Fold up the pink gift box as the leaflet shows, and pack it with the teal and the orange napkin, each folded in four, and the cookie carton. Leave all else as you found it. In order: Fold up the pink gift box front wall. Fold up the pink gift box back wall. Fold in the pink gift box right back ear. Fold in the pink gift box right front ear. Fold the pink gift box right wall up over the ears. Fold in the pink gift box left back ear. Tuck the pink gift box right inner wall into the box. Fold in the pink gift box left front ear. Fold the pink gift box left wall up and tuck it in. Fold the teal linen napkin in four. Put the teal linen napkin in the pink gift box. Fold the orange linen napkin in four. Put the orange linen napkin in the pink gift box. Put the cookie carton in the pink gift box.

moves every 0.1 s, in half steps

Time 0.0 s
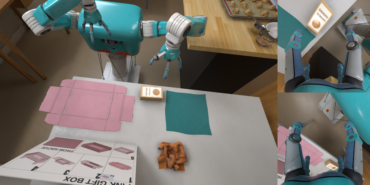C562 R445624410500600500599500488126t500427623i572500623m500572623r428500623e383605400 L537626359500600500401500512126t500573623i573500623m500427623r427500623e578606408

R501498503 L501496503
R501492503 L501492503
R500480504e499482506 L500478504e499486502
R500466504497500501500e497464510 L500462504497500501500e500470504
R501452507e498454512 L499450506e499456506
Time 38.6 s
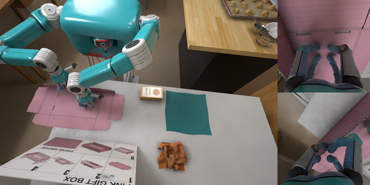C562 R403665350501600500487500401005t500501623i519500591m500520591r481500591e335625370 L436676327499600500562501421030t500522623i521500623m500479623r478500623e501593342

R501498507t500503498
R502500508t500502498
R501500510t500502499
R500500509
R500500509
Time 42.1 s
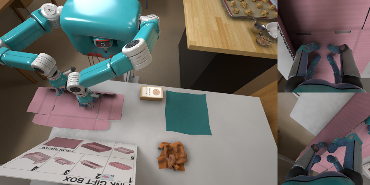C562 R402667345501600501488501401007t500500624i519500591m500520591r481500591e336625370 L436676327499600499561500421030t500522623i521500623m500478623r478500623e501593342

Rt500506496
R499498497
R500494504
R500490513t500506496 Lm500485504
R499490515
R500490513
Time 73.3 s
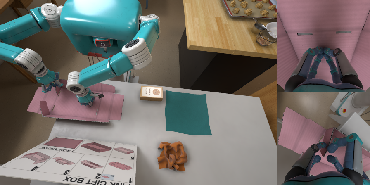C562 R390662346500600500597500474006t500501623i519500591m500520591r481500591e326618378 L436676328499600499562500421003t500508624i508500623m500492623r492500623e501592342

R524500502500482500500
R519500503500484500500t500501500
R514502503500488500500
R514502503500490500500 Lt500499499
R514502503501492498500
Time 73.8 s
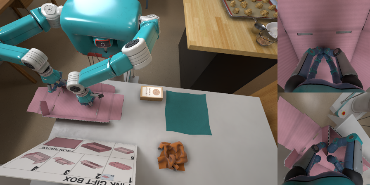C562 R394663347500600500599500486006t500501623i519500591m500520591r481500591e329619375 L436676328499600499562500421004t500508623i508500623m500492623r492500623e501592342

hold
R502500501500498500500 Lr501500500
hold
Rt500500499
R499498497
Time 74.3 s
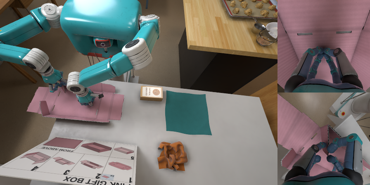C562 R395663348500600500599500488006t500501623i519500591m500520591r481500591e330619375 L436676328499600499561500421004t500508623i508500623m500492623r492500623e501592342

R491496495500504500500
R482492495500506500500t500500501
R478490495500508500500
R477488497500508500500
R475486500501508498500
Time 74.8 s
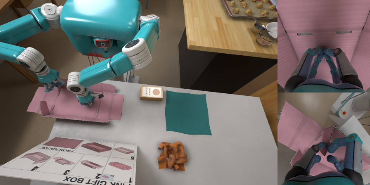C562 R390661347500600500598500482006t500500624i519500591m500520591r481500591e327618377 L436676328499600500561500421004t500508623i508500623m500492623r492500623e501592342

R476486503501510498500
R474486502500512500500
R471484498500512500500 Li501500500
R465482493500516496500 Lt500498500
R462484486500520491500
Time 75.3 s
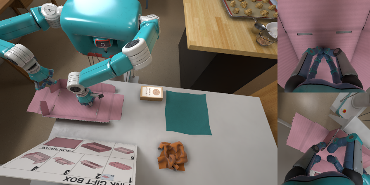C562 R382657347503600499595497469006t500500624i519500591m500520591r481500591e322616383 L436676328499600499561500421003t500508623i509500623m500492623r492500623e501592342

R458486482501524489500
R454488480501522489500 Li500500501
R448496479502520488500
R444502481503520486500
R443508483503518486500
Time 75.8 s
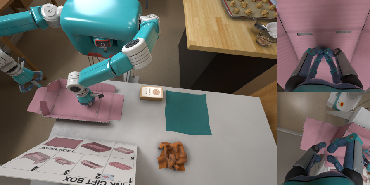C562 R369656342514599500586487451006t500500624i519500591m500520591r481500591e315615393 L436676328499600499561500421003t500508623i508500623m500492623r492500623e501592342

R443512483502518488500 Lt500499499
R441514482504518488500
R441514484505518487500
R441514484503518486500
R442514485502518488500e490498522 Lt500499500
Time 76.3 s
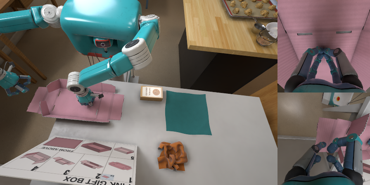C562 R356660338525597500576480438006t500500624i519500591m500520591r481500591e311616402 L436676328499600499561500421003t500508623i508500623m500492623r492500623e501592342

R442514485504518488500e492498519 Lt500500501
R441512484505518487500e495502513 Lt500500501
R441512484503518486500 Lt500501500
R446514487502516488500 L504526502
R466510491502510492500
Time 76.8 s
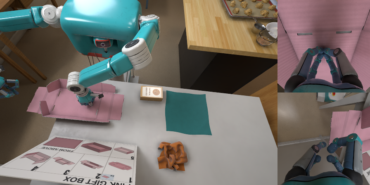C562 R341664335537593498562474426006t500500624i519500591m500520591r481500591e309617406 L436676328499600499561500421003t500508623i508500623m500492623r492500623e501592342

R489502494501504498500 L504528502
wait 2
Lt500499500
hold
R498498499t500496501i501500504m500500503r499500504
Rt500478506i508500518m500508517r492500518
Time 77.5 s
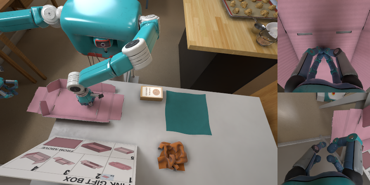C562 R339664334537593497560473425006t500500624i519500591m500520591r481500591e309617406 L436676328499600500561500421004t500508623i508500623m500492623r492500623e501592342

Rt500458507i528500531m500528531r472500531
Rt500443501i542500528m500542528r458500528 Li500500501
Rt500451496i545500515m500545515r455500515
Rt500467493
Rt500483495i515500499
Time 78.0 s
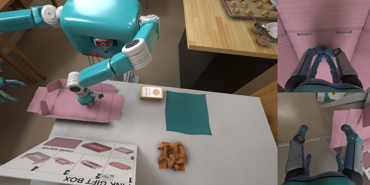C562 R339664334537593497561473425120t500435626i568500624m500568624r432500624e309617406 L436676328499600499561500421004t500508623i508500623m500492623r492500623e501592342

Rt500492497m500505499r495500499
hold
R498508499500500496500t500499499
R496526500499500488500
R495540502500500484500
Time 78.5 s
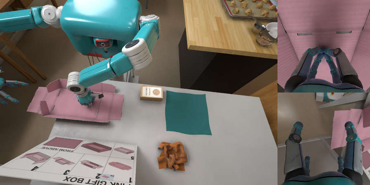C562 R339667334541591497559471425126t500428623i573500623m500573623r427500623e309618407 L436676328499600499561500421004t500508623i508500623m500492623r492500623e501592342

R493544501499500481500
R493544501499500481500
R494544503499502481500
R494544503499502481500
R492544502499500481500
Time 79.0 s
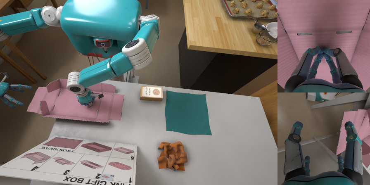C562 R338679335556582496553460425126t500427623i573500623m500573623r427500623e309626409 L436676328499600499561500421004t500508623i508500623m500492623r492500623e501592342

R496540500499500486500
R500534500499500490500 Lr500500499
R503528499
R503526499500500496500
R507522499 Lr501500501
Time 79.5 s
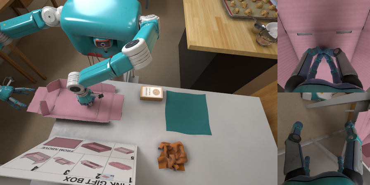C562 R338688335564577495549455426126t500427623i573500623m500573623r427500623e310633408 L436676328499600500561500421004t500508623i508500623m500492623r491500623e501592342

R515516497e502504496 Lr501500501
R525510495e501498498 Lr501500500
R530502496
R524494497
R510486499501500503500
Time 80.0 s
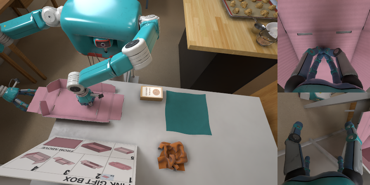C562 R344690335564577495549455425126t500427623i573500623m500573623r427500623e310633407 L436676328499600499561500421004t500508623i508500623m500492623r491500623e501592342

R501478498500500504500 Lr501500500
R498476499502500505500
R499476497502500505500 Lt500499500
R501476498500500504500
R501476498500500504500
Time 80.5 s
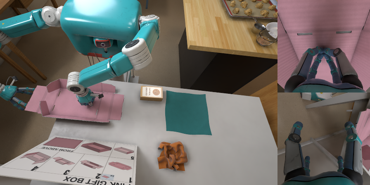C562 R344684335560580495551457425126t500427623i573500623m500573623r427500623e309630408 L436676328499600500561500421003t500508623i508500623m500492623r491500623e501592342

R501478498502500505500 Lr502500500
R503478499502500505500
R503476499500500504500 Lt500499499i499500500
R504476497500500504500
R504478497502500505500
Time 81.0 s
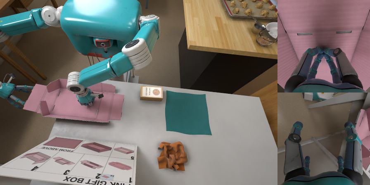C562 R344679335556583495553460425126t500427623i572500624m500572623r427500623e309626408 L436676328499600499561500421003t500508623i508500623m500492623r491500623e501592342

R506474497501500507500 Lt500499500
R511464497500500509500i501500499
R515460497501500510500 Lt500499500
R517460498501500510500m500501499 Lt500500499
R517462498501500510500 Lt500500499
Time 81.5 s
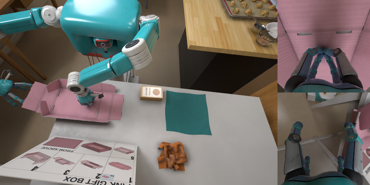C562 R347670335549587496556465425126t500428623i572500623m500572623r427500623e309621407 L436676328499600499561500421003t500508623i508500623m500492623r491500623e501592342

R518462496501500510500 Lt500499500r502500499
R521464495501500512500i502500499 Lt500499500
R522466496501500512500i502500499
R522470496501500510500
R524472497501500510500
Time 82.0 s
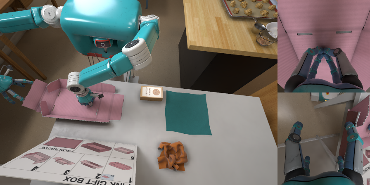C562 R352661334540592496559471424126t500428623i572500623m500572623r427500623e310617404 L436676328499600500561500421004t500509623i508500623m500492623r492500623e501592342

R526472498501500510500i502500500
R527472496501498510500m500501500
R527474496501498510500e511486476 Lr502500500
R530476496501500510500e511486474
R531478496501500510500e513488475
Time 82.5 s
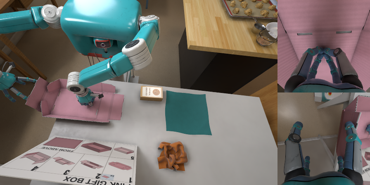C562 R359655334531595497562478424126t500428623i573500623m500573623r427500623e312614399 L436676328499600499561500421004t500509623i508500623m500492623r492500623e501593342

R532480495501500510500 Lt500499500
R531482496501500512500
R533488497501500512500i501500499
R527490496502500508500
R514494496
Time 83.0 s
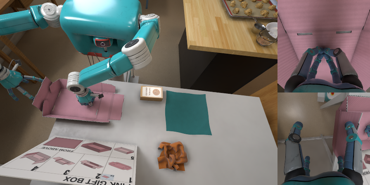C562 R367651333521598498563485424126t500427623i573500623m500573623r427500623e316612392 L436676328499600499561500421003t500508623i508500623m500492623r492500623e501592342

R502498496500500500500m500499500
Rm500499500
Rm500501500
Rm500501500
hold
Li499500501
Ri500500501
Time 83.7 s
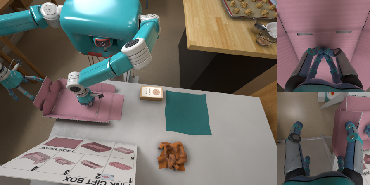C562 R368651333521598498564485424126t500427623i573500623m500573623r427500623e316612392 L436676328499600499561500421003t500508623i508500623m500492623r492500623e501592342

Ri500500501
Ri499500500
hold
R502500496i500500499
R511496497500500504500
R522492496501500510500t500501500i499500500m500499500r502500500
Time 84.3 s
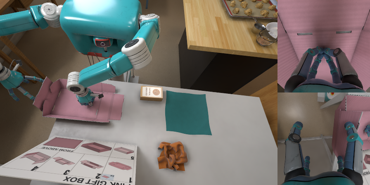C562 R368651333520598498563485424126t500427623i572500623m500572624r427500623e317612391 L436676328499600499561500421003t500508623i508500623m500492623r492500623e501592342

R524492497501500510500t500505501i493500502m500494502r507500502 Li499500500
R522494498501500507500t500510503i486500504m500486504r514500504
R519496499501500507500t500517504i474500505m500474505r526500505
R520496497501498507500t500517503i474500503m500474503r526500503
R518496496502500508500t500521501i469500499m500469499r532500499 Lr501500499
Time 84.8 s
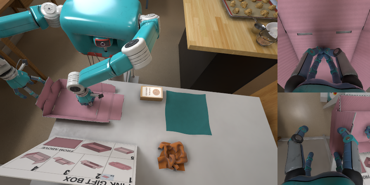C562 R374650333512599499565491424093t500444627i550500628m500550628r450500628e321611385 L436676328499600499561500421003t500508623i508500623m500492623r492500623e501592342

R518496496502500508500t500514499i479500497m500480497r521500497
R518498496501500507500t500511498i487500496m500487496r514500496
R517500498501500507500t500497497i515500496m500514496r487500497
R517500498501500507500t500487497i531500496m500530496r475500498 Lt500499500r501500500
R518500496500500509500t500502499i513500498m500511498r497500499 Lr501500500
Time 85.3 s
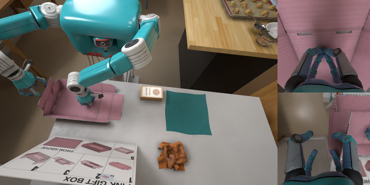C562 R378650332506600500565496424066t500456625i536500624m500536625r464500625e325611380 L436676328499600499561500421003t500508623i508500623m500492623r492500623e501592342

R518500496500500509500t500505499i509500497m500508497r499500499 Lr501500500
R517502498501500507500t500496499i514500496m500513496r493500498 Lr501500500
R515506497t500485499i522500496m500515499r483500499 Lr501500500
R515506497t500496499i511500499m500500501r495500499 Lr501500500
R515508497t500495500i512500499m500502502r493500500 Lr501500500
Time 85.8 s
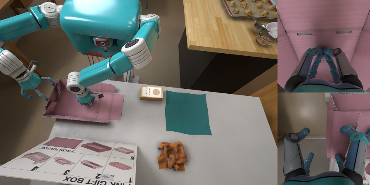C562 R383651332500600500565499424099t500446623i559500620m500558622r447500623e328611376 L436676328499600499561500421003t500508623i508500623m500492623r492500623e501592342

R515508497t500500499i507500500m500498502r498500500 Lr501500500
R513510498t500498500i506500501m500500501r497500500 Lr501500500
R513512498t500501500i499500502m500499500 Lr501500500
R513512498t500506500i489500502m500493500r507500500 Lm500496502r501500500
R512512499502500501500t500513500i478500501m500483500r517500500 Lt500499499r500500499
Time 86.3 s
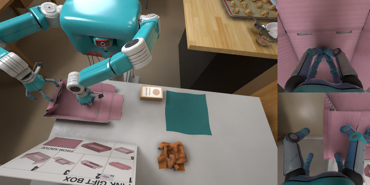C562 R386653331501600500565499424094t500447623i559500622m500554623r446500623e330612374 L436676328499600499561500421003t500508623i508500623m500492623r492500623e501592342

R505510498t500519498i468500498m500474497r527500497 Lr500500499
Ri473500497m500477497r523500497 Lr501500500
Rt500490500i512500500m500513500r488500500 L504528502r500500501
Ri525500501m500525501
Rt500485501i530500501m500531500
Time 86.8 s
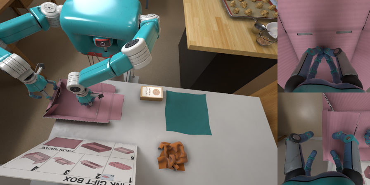C562 R387654332500600500565500424076t500453623i542500623m500542623r457500624e331613374 L436676328499600500561500421003t500508623i508500623m500492623r492500623e501592342

Ri522500499m500523498 Lt500499500
Ri516500498m500517498
Li499500501
Ri506500499m500506499
Ri501500500m500502500
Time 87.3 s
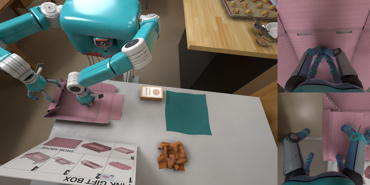C562 R387654332500600500565500424101t500447623i563500622m500562622r448500623e331613374 L436676328499600499561500421003t500508623i508500623m500492623r492500623e501592342

Ri498500500m500499500
R496494498i496500500m500497500 Lr501500500
R494488499i494500501m500496501
R491486500i493500501m500494501
R489484499i493500501m500494501 Lt500499500
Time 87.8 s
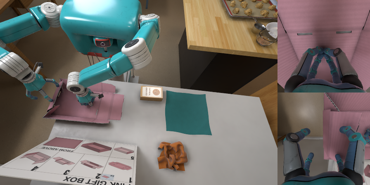C562 R386653332500600500565500424099t500447623i559500622m500560622r448500623e330612375 L436676328499600500561500421003t500508623i508500623m500492623r492500623e501592342

R489484499m500494501
R489484499m500496500
R491482500m500497500
R494476499
R496474498 Li500500501
